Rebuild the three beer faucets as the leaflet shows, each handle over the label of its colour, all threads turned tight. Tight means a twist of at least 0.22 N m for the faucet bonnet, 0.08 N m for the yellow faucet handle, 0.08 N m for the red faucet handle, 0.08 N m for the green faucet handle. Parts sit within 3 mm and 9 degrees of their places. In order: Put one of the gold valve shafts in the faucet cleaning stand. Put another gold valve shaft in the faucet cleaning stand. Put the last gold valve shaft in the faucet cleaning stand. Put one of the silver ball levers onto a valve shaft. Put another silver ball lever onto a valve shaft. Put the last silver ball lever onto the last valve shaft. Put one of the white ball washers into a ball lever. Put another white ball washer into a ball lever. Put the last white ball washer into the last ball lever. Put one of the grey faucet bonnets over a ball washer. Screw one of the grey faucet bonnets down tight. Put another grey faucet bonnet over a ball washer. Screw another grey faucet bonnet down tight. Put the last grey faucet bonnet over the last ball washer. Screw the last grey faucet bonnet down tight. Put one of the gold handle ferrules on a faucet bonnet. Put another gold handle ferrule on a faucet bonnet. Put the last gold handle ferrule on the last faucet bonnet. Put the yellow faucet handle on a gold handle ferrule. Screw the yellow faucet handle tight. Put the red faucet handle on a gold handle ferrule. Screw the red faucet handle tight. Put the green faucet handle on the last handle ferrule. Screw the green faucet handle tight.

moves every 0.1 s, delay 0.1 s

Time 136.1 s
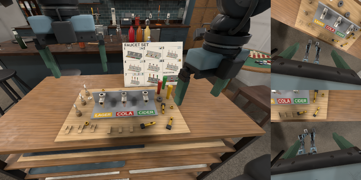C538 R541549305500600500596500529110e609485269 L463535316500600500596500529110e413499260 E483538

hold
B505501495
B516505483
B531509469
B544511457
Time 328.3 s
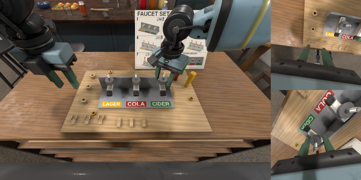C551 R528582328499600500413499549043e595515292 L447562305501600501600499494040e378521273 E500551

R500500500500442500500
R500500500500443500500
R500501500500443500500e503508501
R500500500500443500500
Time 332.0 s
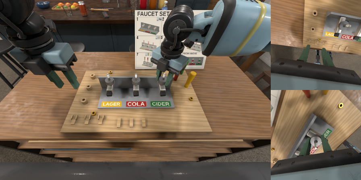C551 R528582328499600500565501424033e597526294 L447562305501600501600499494040e377521273 E500551

R499500499500557500500
R499500499500558500500
R499500500500557500500
R499500500500557500500e499492498 Le500500500
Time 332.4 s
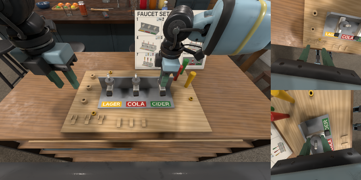C551 R528582328499600500483500401033e596523294 L447562305501600501600499494040e377521273 E500551

R499500500500557500500
R499500500500558500500
R500500500500558500500e499492498
R500500500500557500500
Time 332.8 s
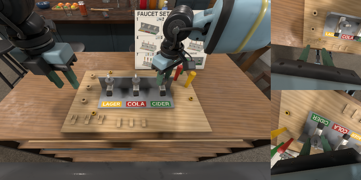C551 R528582328499600500414499450033e596520294 L447562305501600501600499494040e377521273 E500551

R500500500500557500500
R500500500500558500500
R500500500500558500500e497490498
R500500500500557500500
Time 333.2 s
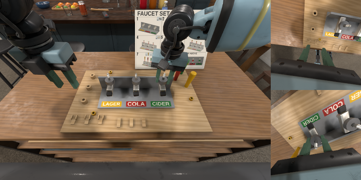C551 R528582328499600500406499534033e595517293 L447562305501600501600499494040e378520273 E500551

R500500500500557500500
R500500500500557500500
R500500500500557500500e496488497
R500500500500554500500
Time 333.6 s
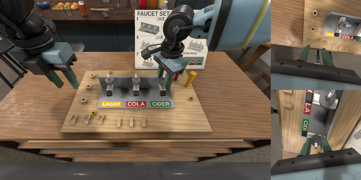C551 R527582328499600500465500594033e594513292 L447562305501600501600499494040e378521273 E500551

R500500500500534499500
R500500500500508499510
R500500500500478500500
R500500500500454500500
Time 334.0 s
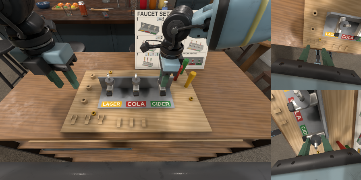C551 R527582328499600500503500600037e593510291 L447562305501600501600499494040e378521273 E500551

R501500500500444500500
R500500500500443500500e502507502
R500500500500442500500
R500500500500442500500
